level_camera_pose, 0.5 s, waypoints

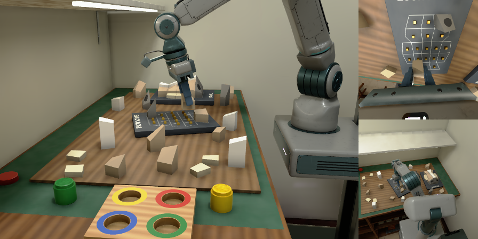R 23 238 958, 25 97 7, -24 -1 97, 25. Base. Camera 334, 0 30 95, 100 0 0
R506560490525597507476499597025 B500500500

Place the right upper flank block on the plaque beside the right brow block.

R506568490525597506476500597000
